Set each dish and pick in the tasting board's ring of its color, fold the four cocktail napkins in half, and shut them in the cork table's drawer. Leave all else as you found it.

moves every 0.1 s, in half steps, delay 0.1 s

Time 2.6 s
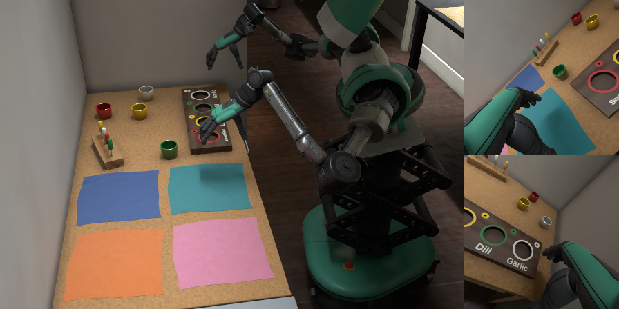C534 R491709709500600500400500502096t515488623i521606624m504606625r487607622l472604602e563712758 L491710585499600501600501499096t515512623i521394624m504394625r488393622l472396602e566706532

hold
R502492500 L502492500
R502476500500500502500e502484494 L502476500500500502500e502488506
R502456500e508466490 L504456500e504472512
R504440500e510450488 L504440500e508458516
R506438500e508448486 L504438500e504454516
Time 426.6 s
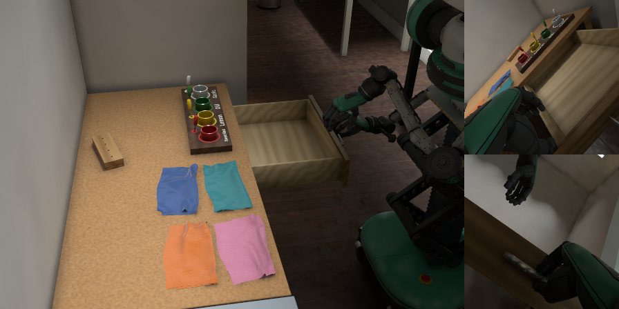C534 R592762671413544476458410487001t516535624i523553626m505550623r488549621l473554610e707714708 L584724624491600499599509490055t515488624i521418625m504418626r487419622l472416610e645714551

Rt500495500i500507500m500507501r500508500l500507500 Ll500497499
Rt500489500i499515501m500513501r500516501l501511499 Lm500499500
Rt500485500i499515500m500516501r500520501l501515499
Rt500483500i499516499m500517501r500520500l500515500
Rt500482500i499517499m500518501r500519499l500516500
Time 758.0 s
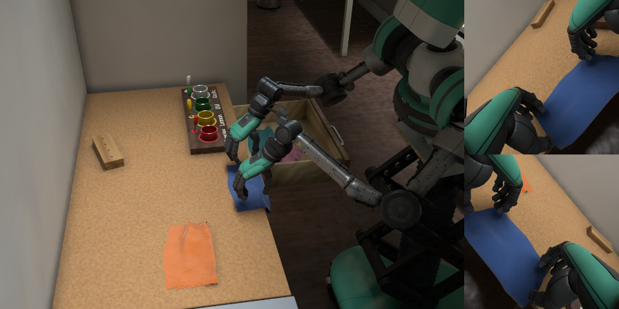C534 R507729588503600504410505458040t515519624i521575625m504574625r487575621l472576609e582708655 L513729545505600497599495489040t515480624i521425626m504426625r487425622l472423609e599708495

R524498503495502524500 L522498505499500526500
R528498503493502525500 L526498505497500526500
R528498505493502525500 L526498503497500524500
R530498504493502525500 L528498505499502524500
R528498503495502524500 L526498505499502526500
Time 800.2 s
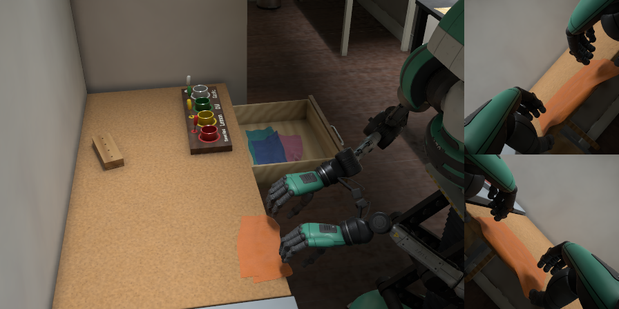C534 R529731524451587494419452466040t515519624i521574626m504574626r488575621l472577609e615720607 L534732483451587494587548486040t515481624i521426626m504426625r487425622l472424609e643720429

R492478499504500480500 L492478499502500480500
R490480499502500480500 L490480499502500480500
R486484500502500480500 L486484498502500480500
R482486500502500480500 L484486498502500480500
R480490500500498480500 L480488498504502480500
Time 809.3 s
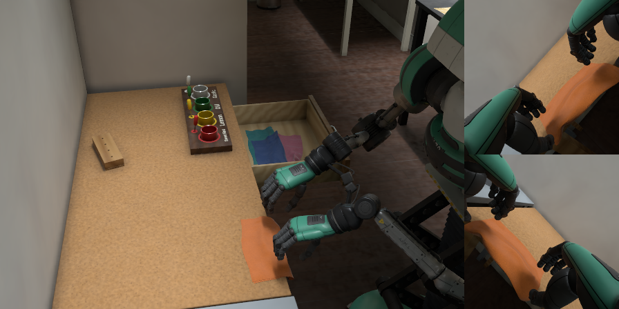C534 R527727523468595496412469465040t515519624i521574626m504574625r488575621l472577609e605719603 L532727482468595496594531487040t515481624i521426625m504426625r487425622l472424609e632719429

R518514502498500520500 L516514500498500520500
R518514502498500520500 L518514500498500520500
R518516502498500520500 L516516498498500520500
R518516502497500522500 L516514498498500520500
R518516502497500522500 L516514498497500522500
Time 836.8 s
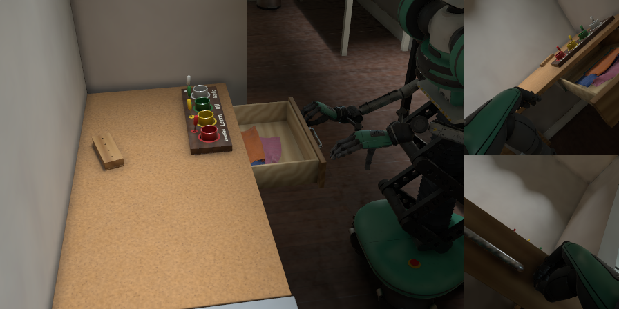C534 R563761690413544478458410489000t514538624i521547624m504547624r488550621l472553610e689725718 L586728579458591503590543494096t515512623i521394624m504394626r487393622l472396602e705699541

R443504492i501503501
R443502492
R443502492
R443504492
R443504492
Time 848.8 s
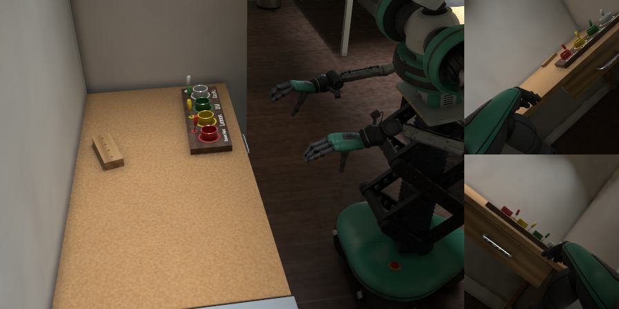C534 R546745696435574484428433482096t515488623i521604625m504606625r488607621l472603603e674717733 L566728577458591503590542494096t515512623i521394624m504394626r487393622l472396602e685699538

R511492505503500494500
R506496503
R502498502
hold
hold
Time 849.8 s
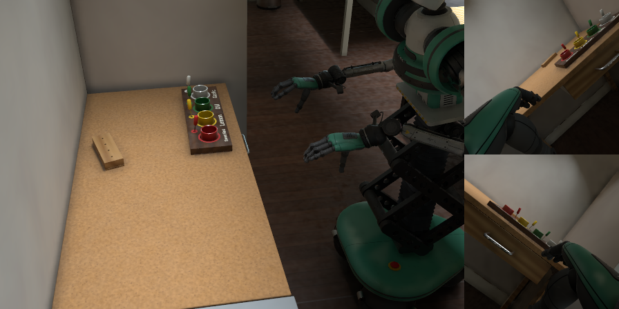C534 R549743698438577485426436481096t515488623i521604625m504606625r488607621l472603603e676714736 L566728577458591503590542494096t515512623i521394624m504394626r487393622l472396602e685699538

hold
hold
hold
hold
hold
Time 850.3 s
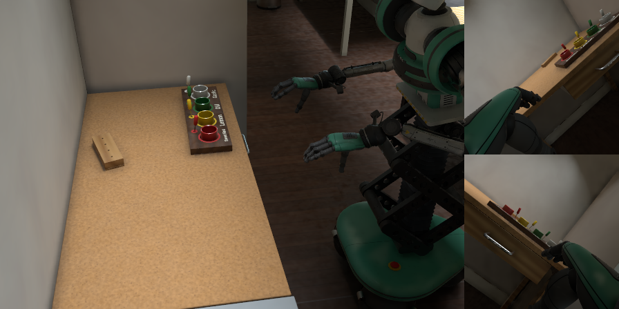C534 R549743698438577485426436481096t515488623i521604625m504606625r488607621l472603603e676714736 L566728577458591503590542494096t515512623i521394624m504394626r487393622l472396602e685699538

done
